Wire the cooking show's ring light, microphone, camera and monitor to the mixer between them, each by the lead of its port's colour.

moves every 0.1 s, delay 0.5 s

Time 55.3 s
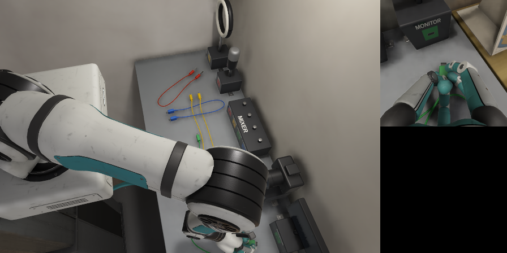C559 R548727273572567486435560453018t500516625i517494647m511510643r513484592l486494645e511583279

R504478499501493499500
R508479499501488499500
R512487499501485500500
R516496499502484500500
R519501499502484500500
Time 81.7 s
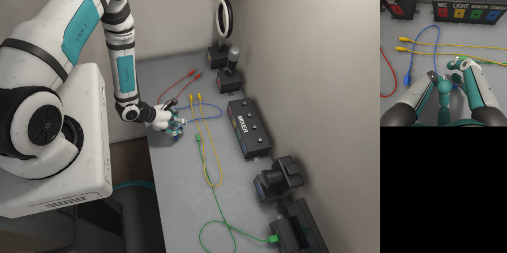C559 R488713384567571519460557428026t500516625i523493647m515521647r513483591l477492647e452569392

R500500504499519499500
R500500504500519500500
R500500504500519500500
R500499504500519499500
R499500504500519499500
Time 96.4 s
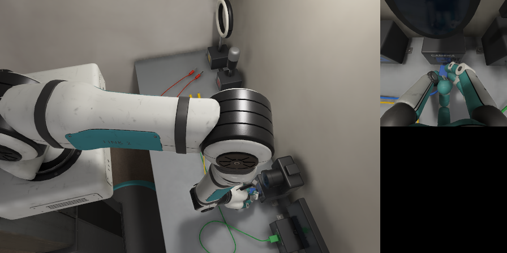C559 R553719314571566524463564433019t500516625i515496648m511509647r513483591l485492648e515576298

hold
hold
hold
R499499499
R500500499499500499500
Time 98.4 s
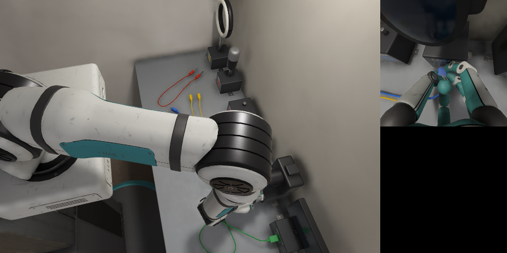C559 R556720315566564540471571435017t500517624i516494647m508510646r513483591l484492648e514578290

Rt500507488i504497504
Rt500505491i506495504
Rt500503497i508494505
Rt500502499i510493504
R503499501
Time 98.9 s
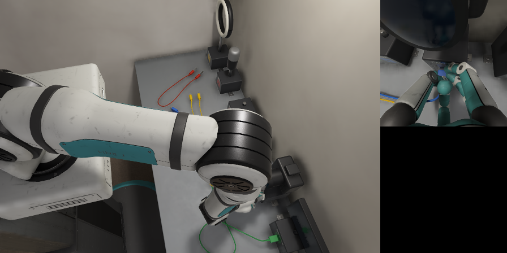C559 R557719315566564539471571436017t500517624i514496646m508509646r513483590l483492649e514578291

R500500500
R496500500
R493499499
R492499498t500502500i499501499
R491499497t500502499i495505496
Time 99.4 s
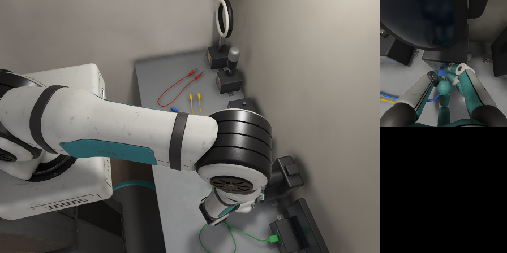C559 R557719315566564539471571436018t500517621i513496647m508509646r513483590l483491648e514578291

R490500498
R493500499i497502498
Rt500505493i500500501
Rt500505492i500499501
hold
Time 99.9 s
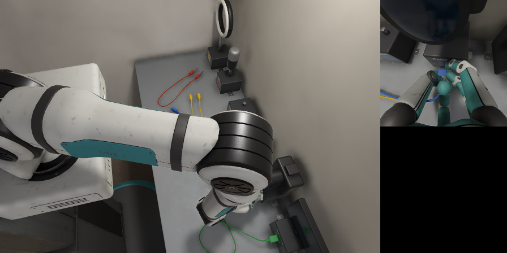C559 R555720315566563540471571435017t500517623i520491649m508508646r513483590l484491648e514578290

hold
hold
hold
hold
hold
R495500499499508500500
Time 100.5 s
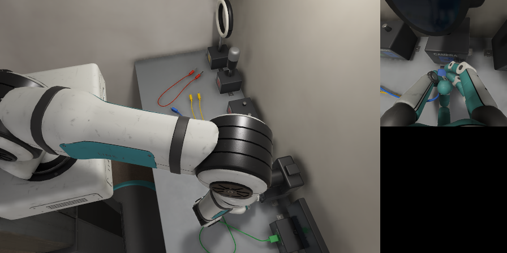C559 R553720314566563540471571436018t500517621i515495647m508508646r513483590l484490648e514578289

R492501499498515500500
R490502499497518499500
R491502498497518499500
R491502498497518500500
R492502498497519500500
R492502498497519501500
R492502498497519501500
R492501499497518501500
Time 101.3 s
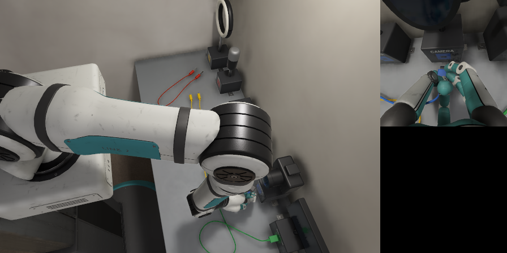C559 R550721314572564526460569440018t500517621i515495647m508508646r513483590l484490648e515579296

R492502498497518501500
R493502498497519501500
R493503498497519501500
R493503498497519502500
R493504498497518502500
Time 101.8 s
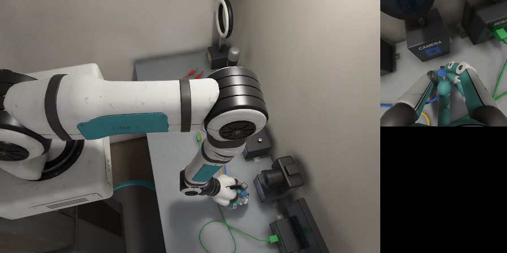C559 R547722312576565497441566454018t500517621i515495647m508508646r513483590l484490648e515581315

R495508499498516502500
R496511499499513502500
R499507499499508501500
hold
hold
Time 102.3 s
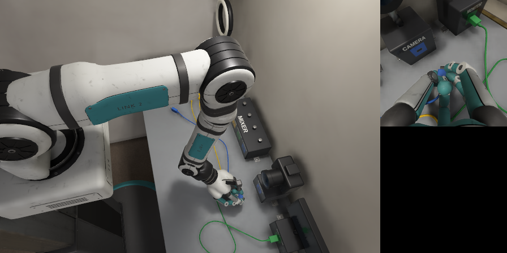C559 R543724310568566469427562473018t500517621i515495647m508508646r513483590l484491648e512581333

R499499499
Rt500502500i496502500m500501498l497499500
Rm506509500l495499500
Rl494498500
Ri497501499m507508499
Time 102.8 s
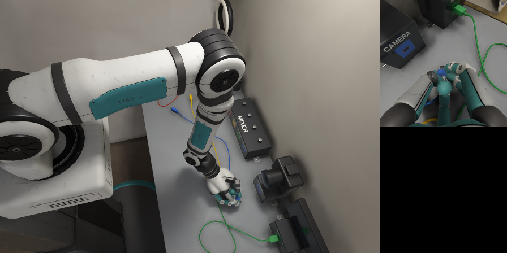C559 R541728309559567455421560486018t500517621i515495647m508508646r513483590l484490648e510584340

Rm505506500l498500500
Ri499500500m502502501l501501501
Rm500500501l504503501
Rl508504501
Rm498498500l508505500
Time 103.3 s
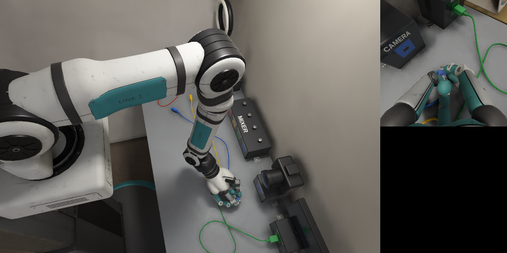C559 R541728310559567455421560486022t500517624i512496647m513515645r513483591l480489648e510584340

Rm499499500
Rl502503498
Ri500500499l496499499
Rl490496500
Rl490495500
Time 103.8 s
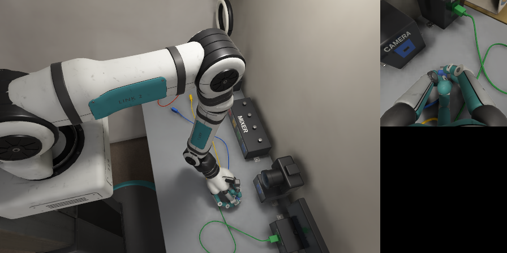C559 R541728310559567455421560486025t500516625i511496647m515518645r513483591l484490650e510584340

R498498500l495497500
R497497500500499500500l497498501
Rl501500501
Rl502501500
Rm499501501l502503499
